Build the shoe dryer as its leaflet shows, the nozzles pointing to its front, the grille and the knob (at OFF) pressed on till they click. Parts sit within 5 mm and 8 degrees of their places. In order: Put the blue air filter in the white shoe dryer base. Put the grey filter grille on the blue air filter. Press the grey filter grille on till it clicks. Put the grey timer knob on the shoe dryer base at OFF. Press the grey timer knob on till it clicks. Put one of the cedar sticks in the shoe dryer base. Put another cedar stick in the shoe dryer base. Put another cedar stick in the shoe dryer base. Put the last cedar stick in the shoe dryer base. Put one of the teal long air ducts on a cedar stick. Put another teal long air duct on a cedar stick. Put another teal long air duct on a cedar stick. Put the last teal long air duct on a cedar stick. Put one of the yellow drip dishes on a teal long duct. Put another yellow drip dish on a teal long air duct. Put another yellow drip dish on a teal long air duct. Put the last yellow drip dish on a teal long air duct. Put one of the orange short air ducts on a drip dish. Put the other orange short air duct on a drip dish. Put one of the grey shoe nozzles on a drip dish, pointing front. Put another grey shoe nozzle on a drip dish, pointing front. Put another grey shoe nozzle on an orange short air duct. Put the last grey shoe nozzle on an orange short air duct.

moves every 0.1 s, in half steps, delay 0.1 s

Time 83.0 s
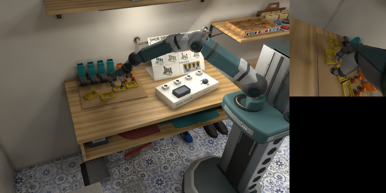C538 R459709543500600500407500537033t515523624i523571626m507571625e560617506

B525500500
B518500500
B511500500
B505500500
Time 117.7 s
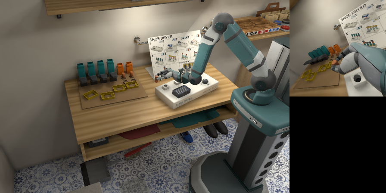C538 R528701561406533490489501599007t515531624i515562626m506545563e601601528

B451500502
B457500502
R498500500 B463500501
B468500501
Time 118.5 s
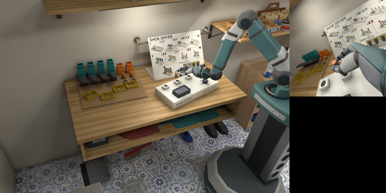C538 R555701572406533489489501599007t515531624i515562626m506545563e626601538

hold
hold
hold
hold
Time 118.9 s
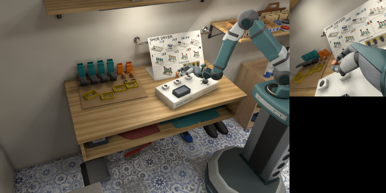C538 R556701572406533489489501599007t515531624i515562626m506545563e627601538

R504508499500500498500
R506518499499500494500
R506522499499500494500
R506518499499500496500
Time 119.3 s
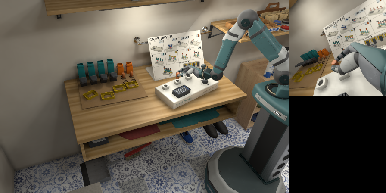C538 R557703572407535489489501599007t515531624i515562626m506545563e627602538

R504512499
R502504500500500498500
hold
hold
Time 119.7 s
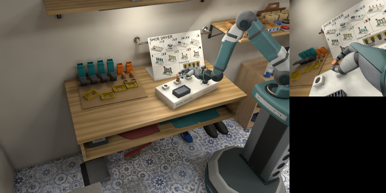C538 R558706572408537489489502599007t515531624i515562626m506545563e626603539

R498502500503500504500
R498504498503500506500
hold
R500502500500500502500
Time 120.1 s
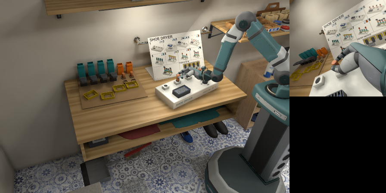C538 R557706572407535489489500599007t515531624i515562626m506545563e625604540

hold
hold
Rt503516495
R502502500
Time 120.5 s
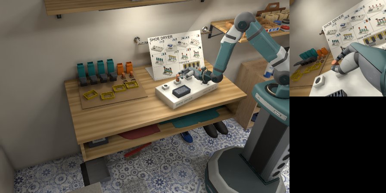C538 R557706572407534489489500599007t515531624i515562626m506545563e625605540

R500504500
R500506500
R500508500
R500508500
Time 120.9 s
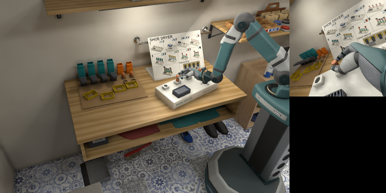C538 R557707572407534489489500599007t517531625i516562626m506545563e624605540

R500506500
hold
hold
hold
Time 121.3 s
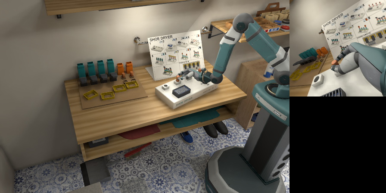C538 R557708572407534489489500599007t517531625i516562626m506545563e624606541

R500508500
R500518500
R500520500
R500518500
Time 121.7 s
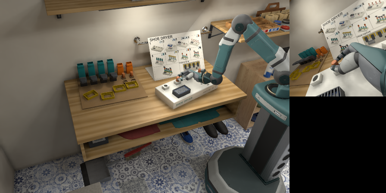C538 R557711572407534489489500599007t517531625i516562626m506545563e623608541

R500512500
hold
Rt500516495
hold
Rt500512497i502487496
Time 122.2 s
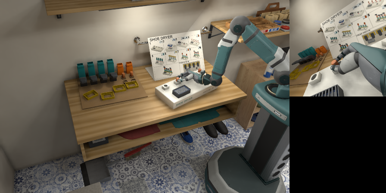C538 R557713572407534489489500599007t517531625i516562626m506545563e621610542

Rt500504499i500496499
Rt500499500i500501500
Rt500497500i499503500
Rt500495500i500505500
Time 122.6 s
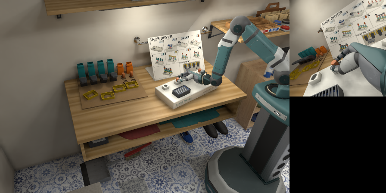C538 R557713572407534489489500599009t517530625i515563626m506545563e621610542

Rt499494499i500507499m500499505
Rt499496500i500505500m500499504
Rt499499500i500502500m500500506
Rm500500506
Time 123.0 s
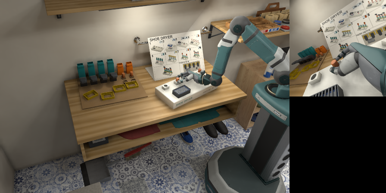C538 R557713572407534489489500599018t516524625i515570625m506544567e621610542

Rm500500506
R500498500m500500502
R500488500m500500502
R500476500m500500502
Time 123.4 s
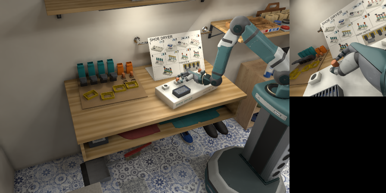C538 R557712572407534489489500599018t516524625i515570626m507544572e622610542

R502462500
R500456500
R500460500
R500474500
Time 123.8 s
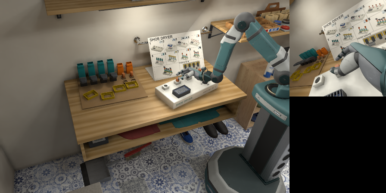C538 R557706572407534489489500599017t516524625i515570626m507544574e625604540

R500486500
hold
hold
hold
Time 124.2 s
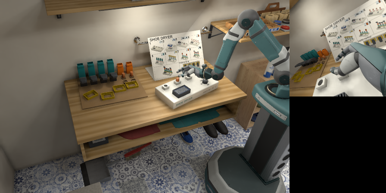C538 R557702572407534489489500599017t516524625i515570626m507544574e628601538

Rt499499500i500501500m500500501
Rt499491502i501510502m499501512
Rt499479502i503522502m498510532
Rt500470499i505526500m497537546
Rt500473496i506524496m501555536
Ri506515496m502544518
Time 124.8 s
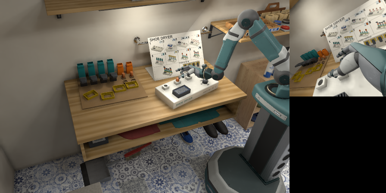C538 R557702572407534489489500599053t515505627i518591628m505554608e628601538

Ri504508498m502528503
Rm501514500
hold
hold
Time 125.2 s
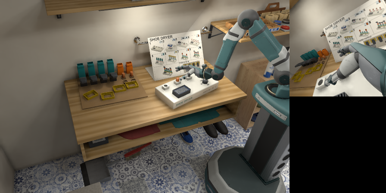C538 R557702572407534489489500599096t515488623i524606624m506604626e628601538

hold
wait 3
R496480503502500498500t500508502i500496501m500495500
R495466505505498493500t500518502i500488501m500488500
R489476508511496484500i500487501
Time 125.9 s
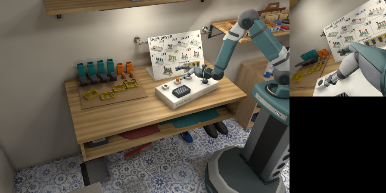C538 R557699572407536489488499599096t515492624i524603625m506603625e630598537

R484496513518492477500t500512500i500489500m500489500
R479504518521490472500t500510500i500489500m500488500
R477502520521488470500t500511500i500489500m500488500
R477500518523488470500t500512500i500489500m500488500
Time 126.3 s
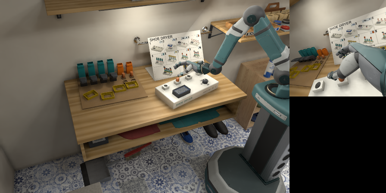C538 R554699575414550489482491598066t515508625i524588626m506590626e632595536

R479500518523486472500t500510500i500489500m500488500
R479502518521486470500t500509500i500489500m500488500
R477500518521484470500t501502499i500497499m500498499
R477500518521484472500t500502500i500496500m500496500
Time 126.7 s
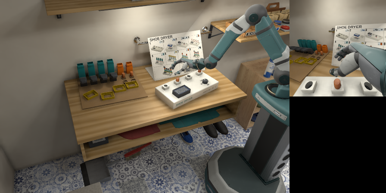C538 R550700578428569491469480593038t515521625i524574626m506574626e634594535

R477500518520482472500t500503499i500497499m500497499
R479500518520482472500t501509498i499493499m500494499
R479500518520480472500t500502500i500499500m500499500
R477502518520480472500t500506499i500497500m500497500
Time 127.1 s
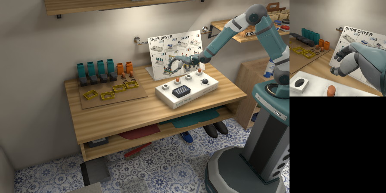C538 R545700583446584495452475584029t515525624i524569625m506570625e634594535

R477502518520478472500t500496501i500502501m500501501
R476502516518478473500t500497501
R478502516518478475500
R478504516518478475500
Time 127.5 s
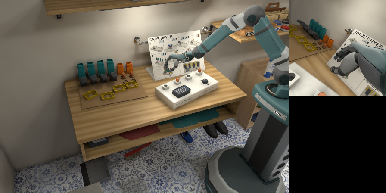C538 R541701587467594501433476570030t515525624i524569626m506570625e631597536

R478508516516476475500
R480526514515480479500
R484548511511484484500
R491554508507490491500
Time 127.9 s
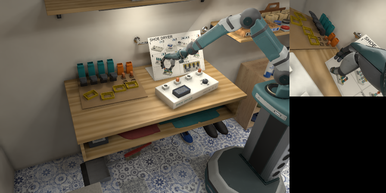C538 R537704590482598507420481557031t515524625i523570626m506570625e628600538

R498546502
R502524500
R500508500
hold
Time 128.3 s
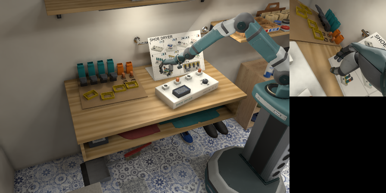C538 R536713591485598509417483552031t515524625i523570626m506570625e624606540

hold
B501500500
B507500500
B518500500
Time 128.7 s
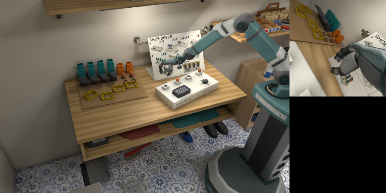C538 R536714591485598509417482553031t515524625i523570626m506570625e623606540

B531500500
B543500500
B552500500
B559500499
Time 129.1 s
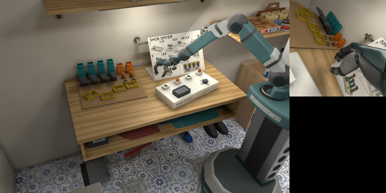C538 R523714586485598509417482553031t515524625i523570626m506570625e607606534

B563500499
B564500499
B562500500
B557500500
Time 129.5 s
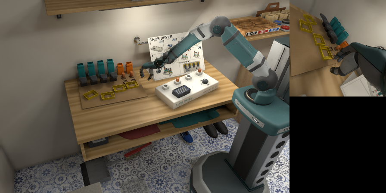C538 R501714577485598509417483553031t515524625i523570626m506570625e588606526

B549500500
B539500500
B528500500
R502498500 B515500500
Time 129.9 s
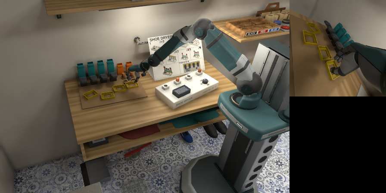C538 R480714569485598509417483553031t515524625i523570626m506570625e568606518

hold
hold
hold
hold
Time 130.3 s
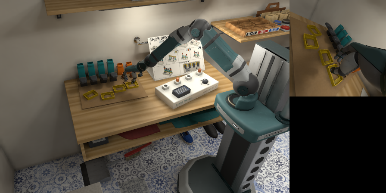C538 R477713568485598509417483553031t515524625i523570626m506570625e565606517

hold
hold
R495500517500502500500
R486502535500504500500
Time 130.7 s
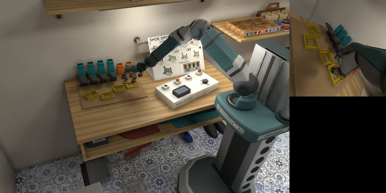C538 R477714568485598509417483553031t515524625i523570626m506570625e564607518

R478504559500506500500
R473504578500508500500
R469504591500508500500
R467504593500508500500
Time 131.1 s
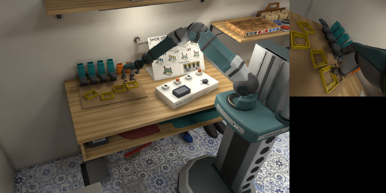C538 R472714582486599510420483557031t515524625i523570626m506570625e561616524

R469504589500508500500
R474504582500508502500
R481502564
R485502543502502502500
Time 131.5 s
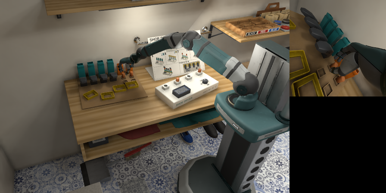C538 R466715600487599510423484562031t515524625i523570626m506570625e559630531

R494500521
hold
hold
hold
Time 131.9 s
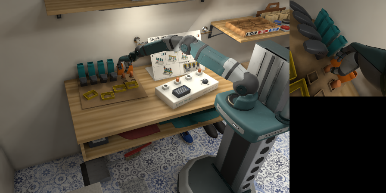C538 R464716604487599511423483562031t515524625i523570626m506570625e558633532

R500518500
R500534500498502500500
R500538500
R500532500500500500500
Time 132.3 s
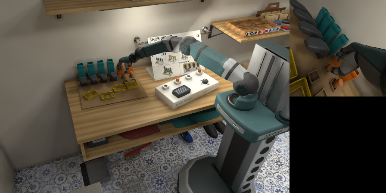C538 R464720604487599510424483563031t515524625i523570626m506570625e558636533

R500520500
hold
hold
Rt500507500i500493500m500494500
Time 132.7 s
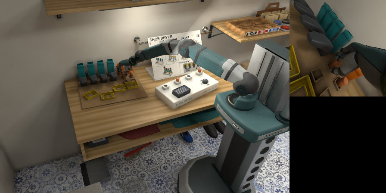C538 R464724604487599511424483562031t515524625i523570626m506570625e557638533

Rt500503500i500498500m500499500
Rt500508499i500496499m500496499
Rt500505500i500494500m500494500
Ri500495500m500495500
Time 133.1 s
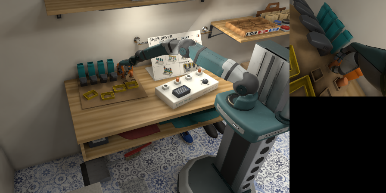C538 R464724604487599511424483562021t515530624i524565625m506566625e557638533

Rt500498500i500495500m500498500
Rt500505498i500499499m500499499
Rt501511496i499497498m500496498
Rt501516496i499495498m500494498
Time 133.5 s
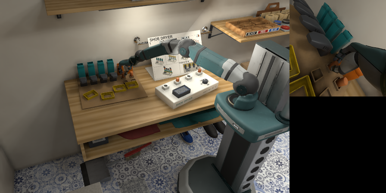C538 R464724604487599511424483562017t515530624i524561626m506563625e557638533

Rt501511497i499495499m500495498
hold
hold
R500478500
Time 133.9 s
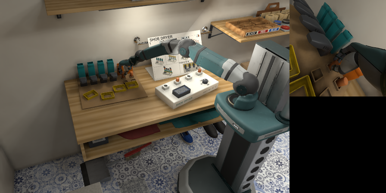C538 R464724604487599511424483562015t515533624i524562625m507563625e557638533

R504458499
R521442494
R543440489500502500500
R572458479500506500500
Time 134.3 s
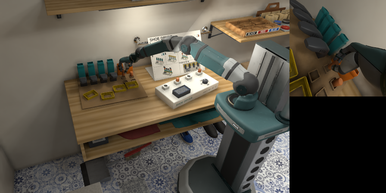C538 R467714603487598511424483563015t515532624i524562625m507563625e561626532

R597484473500506500500t501511497i499494498m499494498
R607494471500508500500t501513496m499493497
R609492473498508498500t501514495i499493497
R609490473498508498500i499493498
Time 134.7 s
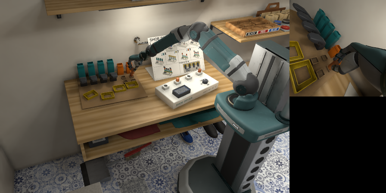C538 R484710599486598512427482566015t515532624i524561625m506563625e568612529

R609490473500510498500
R609490475500510498500
R610490477498512498500
R610490477498512498500
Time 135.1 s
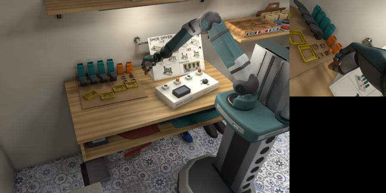C538 R510708592487598513432482571014t515533624i524561625m506563625e582595523

R612490478500514498500
R613488482500514498500
R613488484500516498500
R611488487498518498500
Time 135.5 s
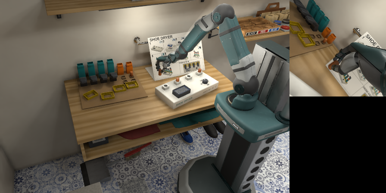C538 R534705587489598514440482578014t515533624i524561625m506563625e594587518

R612488491498520498500
R615488494500520498500
R613488497500522498500
R610488501500522498500
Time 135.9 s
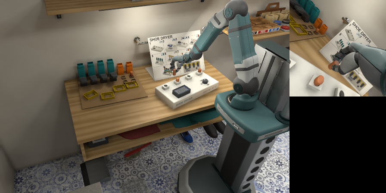C538 R555703585490598515450483585014t515533624i524561625m506563625e602582514

R601492507500522498500
R572508508500516500500
R542522507500510500500
R517518505
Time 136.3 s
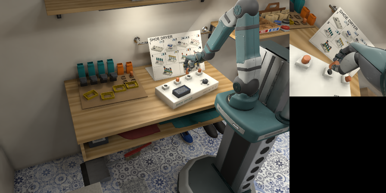C538 R574702585492598516463483591013t516534623i524559625m506564625e609579510

Rt500512497m500491497
R504500501t499507498i499498499m501493497
hold
hold
